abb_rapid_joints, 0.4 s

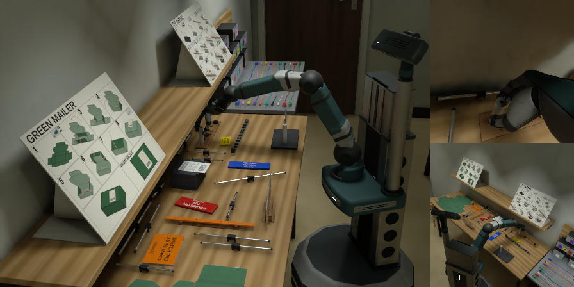R joints 32 22 87 28 38, 635 -321 81, 37 20 -91, 48 -88 0, 32, tips 15 23 125, 21 71 126, 4 71 125. Torso joints 319. Base. Camera 847 1674 1025, -12 -88 -45, -98 17 -7
MoveAbsJ [32.0,22.1,86.8,27.5,37.6], vmax, fine, tool0;
g_MoveTo 32.3;
Set_thumb [14.8,23.4,124.6];
Set_index [20.9,70.6,125.6];
Set_middle [3.9,70.7,125.4];
Set_torso [318.7];
Set_base [0.0,0.0,0.0];

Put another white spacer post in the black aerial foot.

MoveAbsJ [32.0,22.1,86.8,27.6,37.5], vmax, fine, tool0;
g_MoveTo 18.0;
Set_thumb [14.8,31.4,124.6];
Set_index [20.9,61.9,125.7];
Set_middle [3.9,63.5,125.4];
